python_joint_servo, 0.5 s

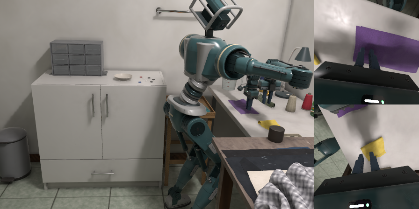R joints 84 65 -90 138 85 -89 1, 303 -221 891, 0 -1 -100, 95 -30 0, 19. L joints 85 4 -109 101 -99 72 84, 330 -54 788, -1 0 -100, 27 96 0, 14. Torso joints 347. Base. Camera -842 -1400 1416, 36 87 -35, 93 -37 4
right.servo_j([1.470, 1.134, -1.562, 2.416, 1.477, -1.552, 0.019])
right.gripper.move(0.019)
left.servo_j([1.483, 0.067, -1.894, 1.768, -1.722, 1.265, 1.466])
left.gripper.move(0.014)
torso.move(0.347)
base.move(0.000, 0.000, 0.000)

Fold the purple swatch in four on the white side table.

left.servo_j([1.533, 0.187, -1.874, 1.863, -1.694, 1.282, 1.429])
left.gripper.move(0.050)
